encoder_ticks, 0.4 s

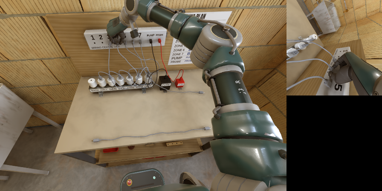R joints 100 18 -90 56 110 -53 -64, 737 34 288, 50 -1 -86, 3 100 0, 3, tips 20 36 124, 16 64 127, 7 45 63, -10 43 56, -22 42 51. Torso joints 744. Base. Head -9 52. Camera 129 -13 578, 60 -9 -79, -15 -99 0
3181,2249,1029,2686,3297,1441,1324,3,20,36,124,16,64,127,7,45,63,-10,43,56,-22,42,51,744,0,0,2048,1949,2641

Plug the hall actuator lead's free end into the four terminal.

3190,2281,1016,2771,3271,1461,1389,11,17,30,124,15,66,125,6,44,70,-10,42,62,-22,40,57,744,0,0,2049,1948,2641
